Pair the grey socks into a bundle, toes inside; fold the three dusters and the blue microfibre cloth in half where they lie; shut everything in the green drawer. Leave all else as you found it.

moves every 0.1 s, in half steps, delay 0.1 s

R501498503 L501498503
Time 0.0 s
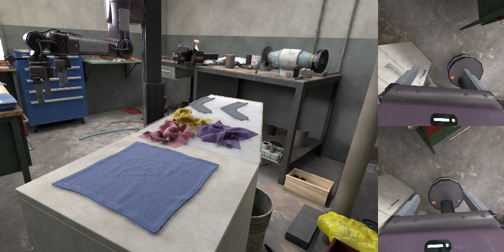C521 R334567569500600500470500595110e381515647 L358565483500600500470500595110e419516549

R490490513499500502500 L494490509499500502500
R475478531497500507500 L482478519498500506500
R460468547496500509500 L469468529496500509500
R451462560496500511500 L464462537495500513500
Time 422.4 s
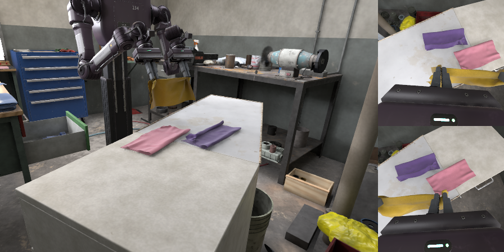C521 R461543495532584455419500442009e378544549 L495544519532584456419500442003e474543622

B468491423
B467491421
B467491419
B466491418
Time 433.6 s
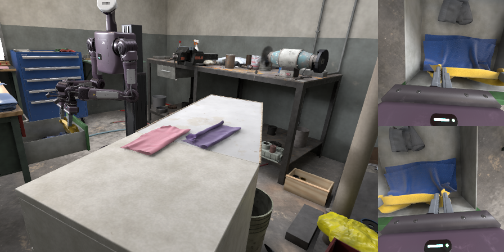C521 R286640635486598488434500575009e320593726 L314640604487598488434500575003e407593637

R478514480 L478514480
R479514481501500498500 L480514479501500498500
R481516484501500498500 L481516482503502499500
R481518484501500498500 L481518484503500499500
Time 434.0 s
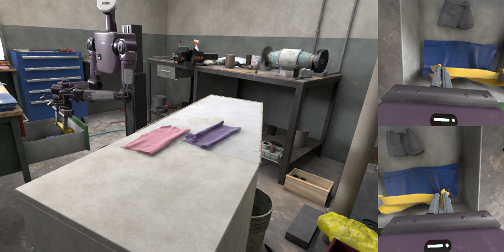C521 R281643631488599490434500575009e318593720 L309643599489599489434500575003e400593635

R481520482503500497500 L481518484501500498500
R481520482 L481520482501500496500
R481520482501500498500 L483522483
R482522486501500498500 L482522485503500499500
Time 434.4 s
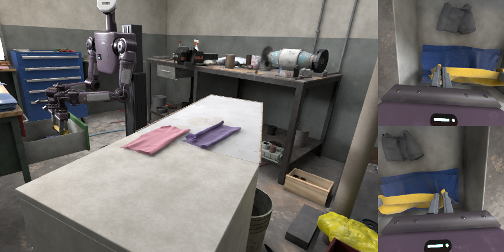C521 R276649626491599492434500575009e313592713 L304649595491599492434500575003e392592631

R484522485503500497500 L482522485503500499500
R484524485503500497500 L484522485503500497500
R484524485503500497500 L484524485503500497500
R484524487 L484524485501500496500
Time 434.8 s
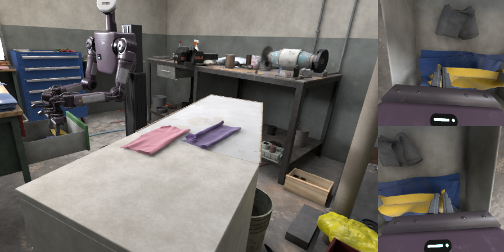C521 R273654623493600494434500575009e310591709 L300654592493600494434500575003e388590629

R485524488501500498500 L486524486501500496500
R487522489501500496500 L487522489
R489522489 L489522489503500499500
R489520489503500499500 L491522490503502499500
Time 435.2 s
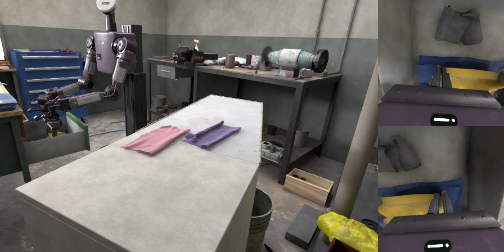C521 R269659620495600496434500575009e306589703 L297659589495600495433500575003e381588625

R488520491503500499500 L491520490503502499500
R490520492501500496500 L490520492501500496500
R491518494e480484475 L492518493
R495510496 L495508496500500500500
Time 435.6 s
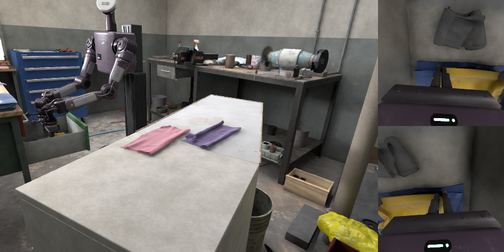C521 R267665618497600498434500575009e303586698 L294665586497600498434500575003e376585622

R500502500500500500500 L500500500
hold
hold
hold
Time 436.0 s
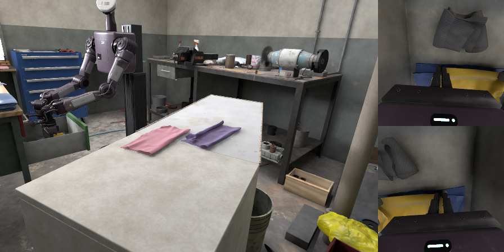C521 R266666617498600498434500575009e301585697 L294666586497600498434500575003e374584621

hold
R498506499503500499500 L499508497501500498500
R495516496 L495516496
R493520495 L493520495503500499500
R495518496501500498500 L495518496503500499500
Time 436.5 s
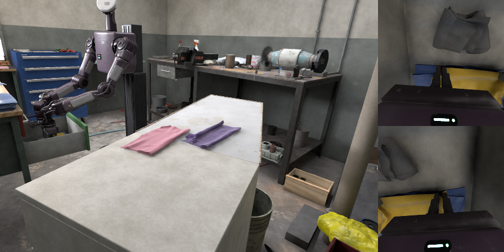C521 R265668617499600499434500575009e300584695 L293668585499600498434500575003e372582620

R495518496 L495516496501500498500
R495516496501500498500 L498516495501500498500
R499510497 L499510497
hold
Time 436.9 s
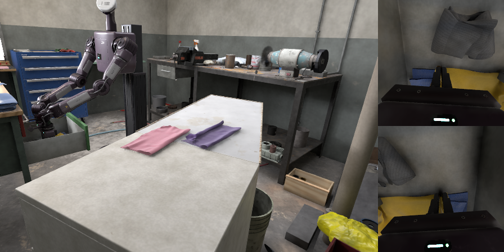C521 R264672616500600500434500575009e298581690 L292672584500600500434500575003e366578618

R501500503
hold
R501500503500500500530 L504500501500500500537
R499500504 L504500500
R498500506 L505500498
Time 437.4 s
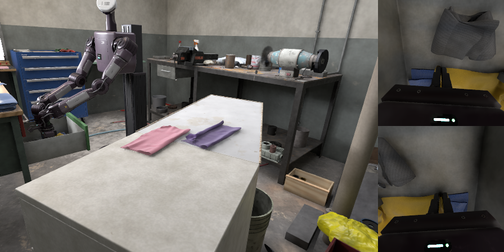C521 R264673616500600500434500575009e298581690 L291673584500600500434500575003e365577618

R496498505 L506500496
R497496503 L505498498
R498498506 L505496498
R498498506 L505496498
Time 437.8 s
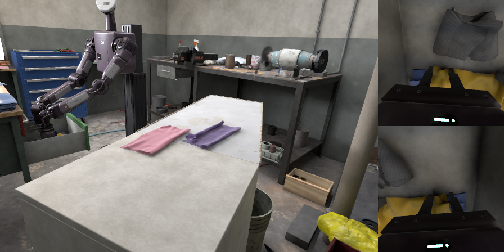C521 R263673616500600500434500575039e298581690 L292673583500600500434500575040e365577617

R499498504 L505498498
R499498504 L505498498
hold
L503496499
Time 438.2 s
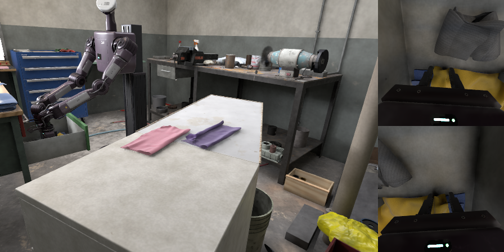C521 R262673617500600500434500575039e298581691 L293673582500600500434500575040e366577617

R499496502
L504498500
R501492503 L504494500
R501486503499500502500 L502486501499500502500
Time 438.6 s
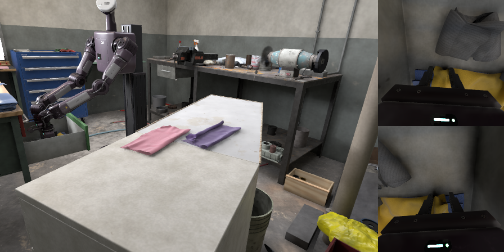C521 R262673617500600500434500575039e297581691 L293673582500600500434500575040e366577617

R501476503 L502474501
R502468501499500502500 L504466501497500501500
R502462501 L501462503
R501460503499500502500 L501462503
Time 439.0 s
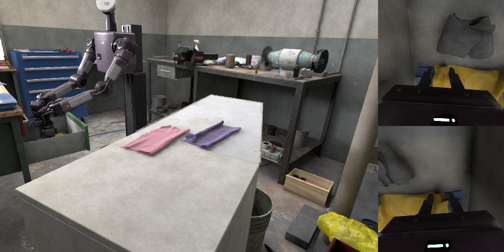C521 R262667617499600499434500575039e299583693 L293667582499600499434500575040e370580618

R501460503 L502460501499500502500
R503462503497500501500 L504460501499500504500
R506462502497500503500 L504462506497500503500
R507462505497500503500 L506462507497500503500
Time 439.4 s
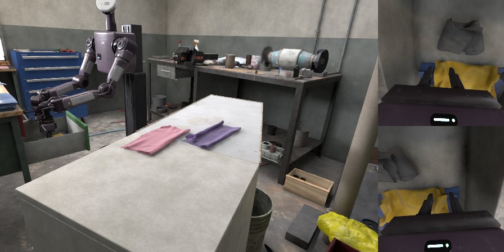C521 R262659618498600498434500575039e301585697 L293659582497600498434500575040e374583621

R509460506497500503500 L507462509497500503500
R510460506499500504500 L507460509497500503500
R512458507499500504500 L508458512
R514458508497500503500 L510456513499500504500
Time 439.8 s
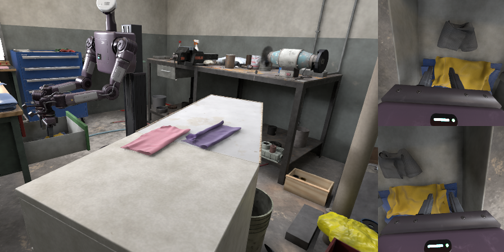C521 R264650619495600496434500575039e305587700 L295650584495600495434500575040e379586624

R514456508497500503500 L510456513497500503500
R513454510 L512456513497500503500
R510468508499500502500 L509468510
R505486504
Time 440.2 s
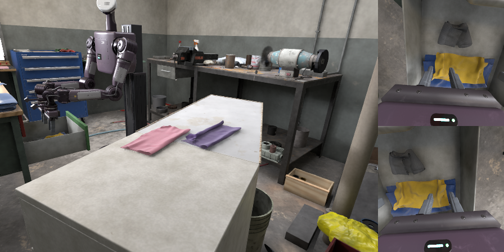C521 R267640621493600493434500575039e311589702 L297640587492599493434500575040e383589628

hold
hold
R502500501
hold
L501498503
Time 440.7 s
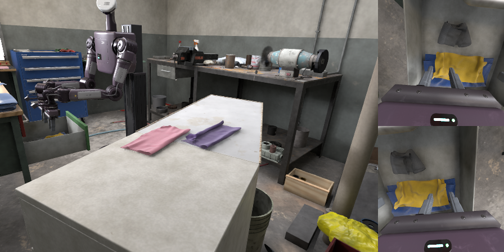C521 R267640621493600494434500575039e311590703 L297640587492599493434500575040e383589628

R504500501
L499498502
hold
hold
R498528493500500496500 L494528498504500500500
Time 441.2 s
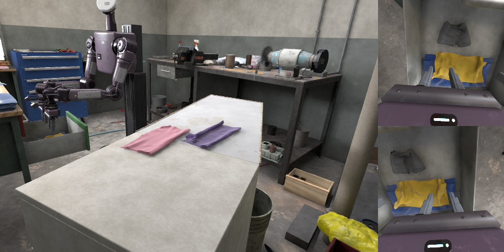C521 R267640621493600494434500575039e311590703 L297640587492599493434500575040e383589628

R498558484498500493500 L487558495507500498500
R497568481499500491500 L485568494509500499500
R495562485499500491500 L485562494508500501500e472484474
R496554488499500491500 L489554496508500501500
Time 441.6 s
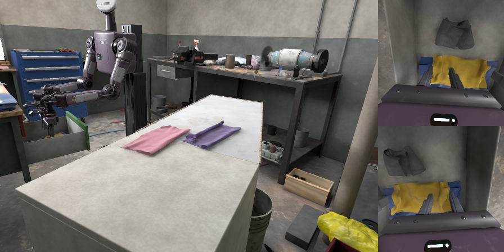C521 R266653617498600494434504575039e307588700 L294652586493600499434496575040e379587626

R497548490499500491500 L493548497508500501500
R499542491497500490500 L494544500508502501500
R500538496498500493500 L496538499508502501500
R501534498 L498532499506500500500
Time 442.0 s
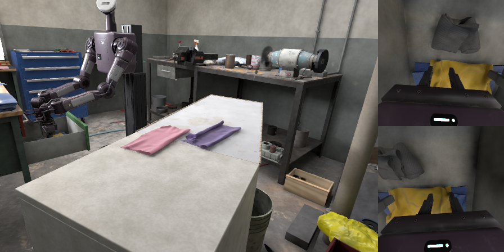C521 R266664615506600493434509575039e303585695 L292663585494600506434491575040e373583621

R502530501498500499500 L502528501
R501524503 L502526501
R501522503 L502524501
R502518501 L502518501
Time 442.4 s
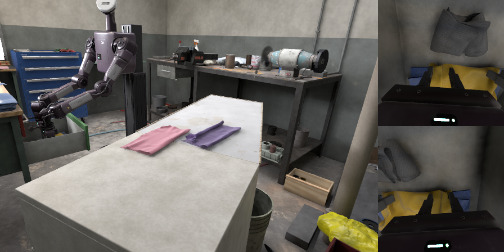C521 R266670615507599492434510575039e301584693 L292670585494599508434490575040e369580619

R502514501 L504512501
R502506501500500500500 L502504501
L502500501
hold
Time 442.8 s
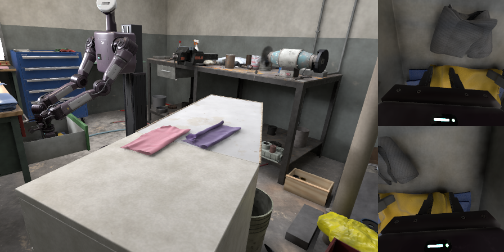C521 R266673615507600493434510575039e300583692 L292673585494599508434490575040e367579618

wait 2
R502502501 L501500503
R502504501
L500502500
R503506503 L502504501
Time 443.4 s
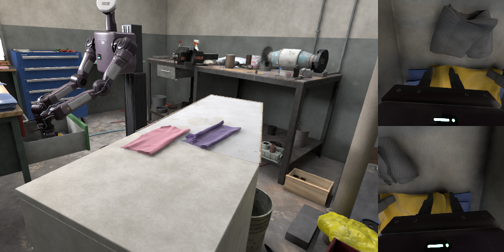C521 R266673615506600493434510575039e300582691 L292673585494599508434490575040e367579618

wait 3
R501504503500500500529 L504502501500500500528
R500504504 L504500500
R500504506
L507502498
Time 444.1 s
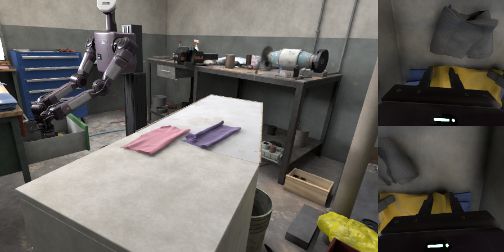C521 R265673615506600493434509575039e300582691 L291673585493600507434490575040e367578617

R499504508 L507500498
hold
R499502508 L507502498
R499502508 L508502497
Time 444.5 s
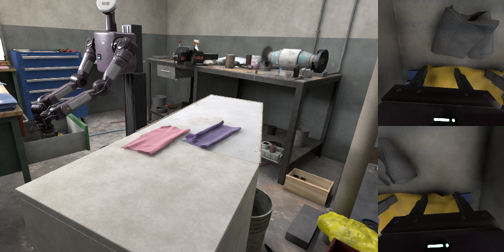C521 R265673615506600493434510575068e300583692 L292673584493600507434490575068e367579617

R499502508 L508500497
L507500498
hold
R500502506
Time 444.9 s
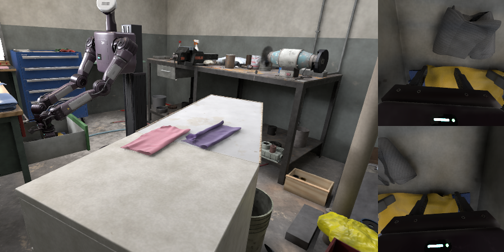C521 R265673616506600493434510575068e300583692 L292673583493600507434490575068e368579617

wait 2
R500488506 L504488501498500499500
R500476506502500501500e496500505 L504476501
R500470504503500503500 L503468503499500497500
R501466503 L501464503497500497500
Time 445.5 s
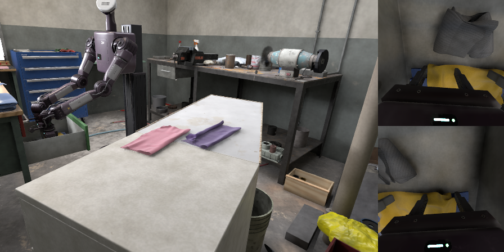C521 R264671616506600493434509575068e300583693 L293671583494600507434491575068e369580618

R502464501502500501500 L501462503
R502462501503500503500 L504462501496500499500
R504460501500500504500 L502460501496500500500
R503458503498500506500 L503458503495500502500
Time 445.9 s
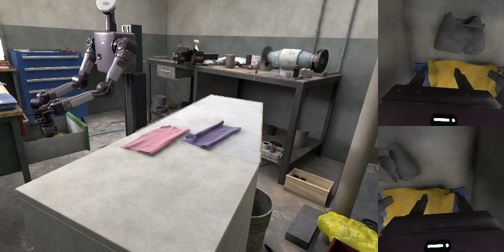C521 R264663617504600495434506575068e302585695 L293663584495600504434494575068e372582620

R502458505497500507500 L505456504493500502500
R504454506499500508500 L507456505492500503500
R506452507499500508500 L507454505492500503500
R507450509497500507500 L508450507492500503500
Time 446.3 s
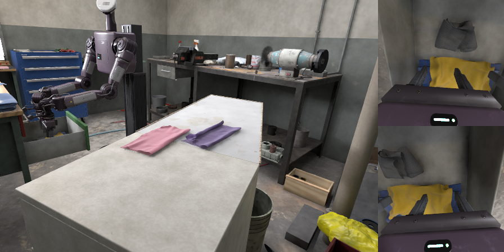C521 R265654617499600494434504575068e305587699 L293654584493600499434496575068e377586623

R506448511497500507500 L509448510492500503500
R508446512497500507500 L511446511495500502500
R508444512498500506500 L512444509495498502500
R508448512500500506500 L512446509493498502500
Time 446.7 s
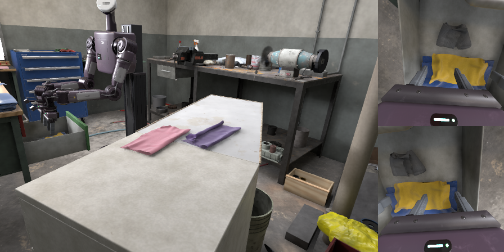C521 R266642619493599491434502575068e310589703 L295642586491599494434499575068e382588627

R506468507 L509468506496500500500
R504488501499500502500
hold
hold
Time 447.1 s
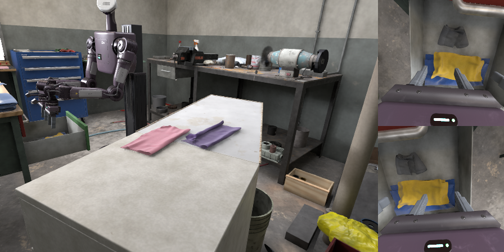C521 R267635621490599491434500575068e312590704 L297635587490599491434500575068e384589629

L501496503
R501492503 L501490503
R501482503e496482494 L502482501e497482497
R502472501e495466496 L502472501e499468497
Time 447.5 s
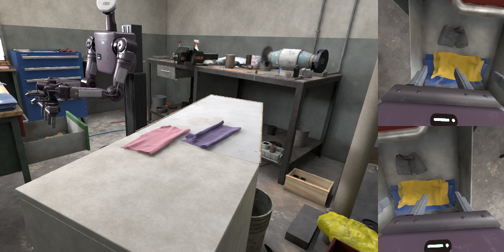C521 R267635621489599491434500575068e313590704 L297634587490599491434500575068e384589629

R500462500e495458496 L500462500e499458497
R501452503e500458496 L501454503e496458499
R500446500e502458494 L502446501e494456500
R502452501e500458496 L502452501e496458499
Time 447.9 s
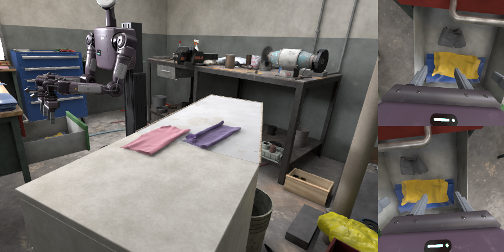C521 R267625621490599491434500575068e313580703 L297625587490599491434500575068e384579629

R502458501e497458497 L502458501e497458497
R499460502e497458497 L502460501e497458497
R501458503e497458497 L500458500e496458499
R502458501e497458497 L501456503e496458499
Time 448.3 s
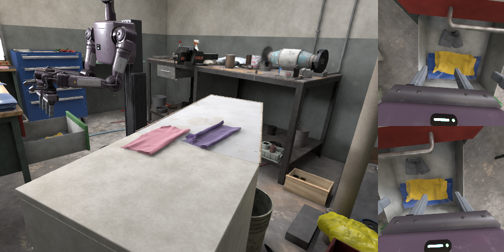C521 R267616621490599491434500575068e313573703 L297616587490599491434500575068e383572629

R502460501e496458499 L501460503e497458497
R502460501e496458499 L502460501e497458497
R502460501e497458497 L502458501e497458497
R501458503e497458497 L502458501e497458497
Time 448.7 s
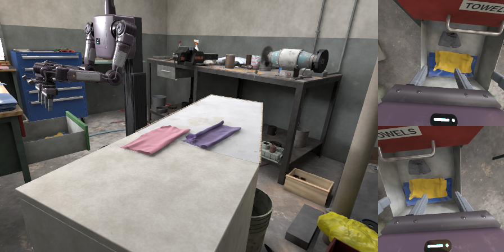C521 R267608621490599491434500575068e313564703 L297607587490599491434500575068e383563629

R499456502e497458497 L502458501e496458499
R502458501e497458497 L502458501e496458499
R502460501e496458499 L501460503e497458497
R502458501e496458499 L501460503e497458497
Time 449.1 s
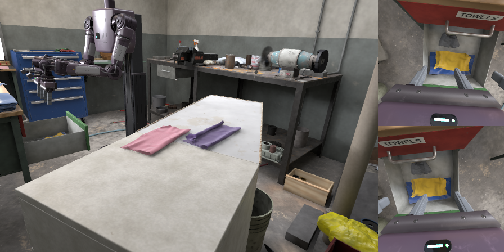C521 R267598621490599491434500575068e313555703 L297598587490599491434500575068e383554629

R501460503e496458499 L502460501e497458497
R501466503e494458500 L502466501e500458496
R501478503e491466501 L502478501e500466496
R502490501e494482500 L502490501e498482495
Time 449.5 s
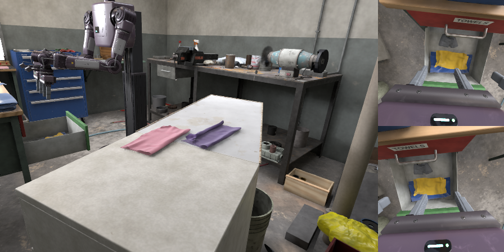C521 R267590621490599491434500575068e313546703 L297590587490599491434500575068e384545629

L500496500
hold
hold
hold
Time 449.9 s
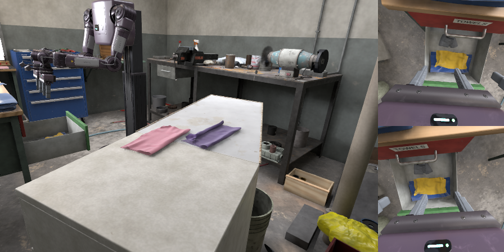C521 R267589621490599491434500575068e312544704 L297589587490599491434500575068e384543628

R503478503497498503492 L507478503496498505492
R503460503493498506500 L514462503493498508500
R505454504493498508500 L516456504493498508500
R505456504493496508500 L514456503493496508500
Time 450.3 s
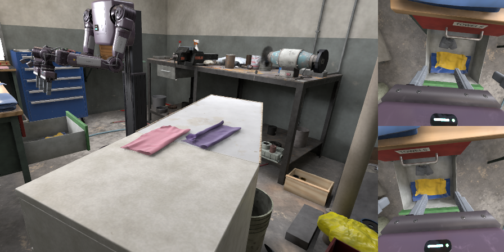C521 R268584621487598487433500574068e314544705 L298584587486598487433500574068e386544630

R505458504493496508492 L514458503493496508492
R503458503494498509500 L514458503493498508500
R503458503494498509492 L514458503493496508492
R505456504493496506500 L514458503493496506500
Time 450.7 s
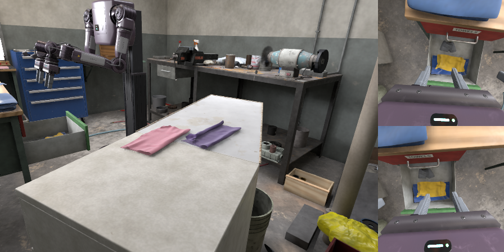C521 R268575621481596482431500573048e316545707 L301574587480596481431500572047e391545631

R505456504493496506493 L514458503493498506494
R503460503493498508500 L512460503493498508500
R504476501496498505500 L508476501496498505500
R502492501
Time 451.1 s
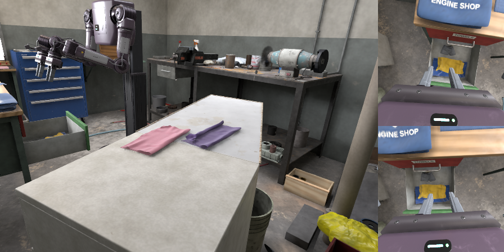C521 R269566622476594477429500571040e318546708 L304566588476594476429500571040e395546632

L500498500
hold
R501498503
hold
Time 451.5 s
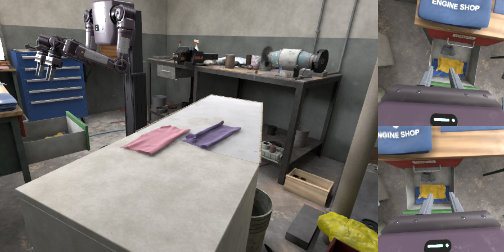C521 R269566622477594477429500571040e318545707 L304566588476594476429500571040e395546632

hold
R501496503
hold
R501498503
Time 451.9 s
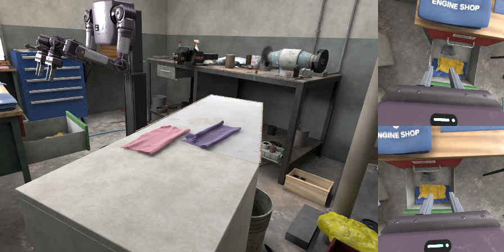C521 R269565622477594477429500571040e318545707 L304566588476594476429500571040e395546632

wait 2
B500500501
B502501505
B505502511
B507503517
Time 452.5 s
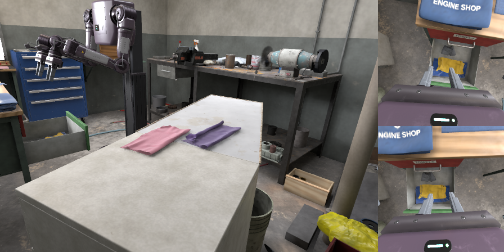C521 R270565620477594476428500570040e318546705 L305566586476594476428500570040e395546631

B510503523
B512504529
B514506534
B516507539
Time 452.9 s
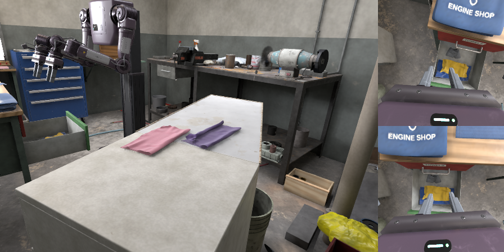C521 R273565608479594475423500564040e315545698 L311566577478594474423500564040e397546629

B519508544
B521508549
B522509554
B524510559
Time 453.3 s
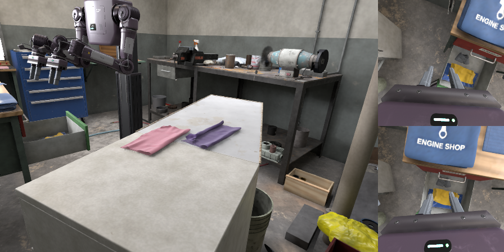C521 R283565585482594472415500553040e312545682 L325566560482594471415500553040e403546624

B526511563
B527512567
B528513570
B530513573
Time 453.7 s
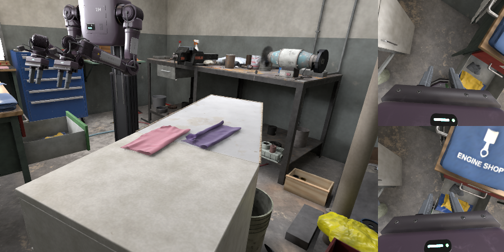C521 R303565557488594469406500535040e312545658 L348566540488594468406500535040e411546619

B531514576
B532514578
B532514579
B533515582
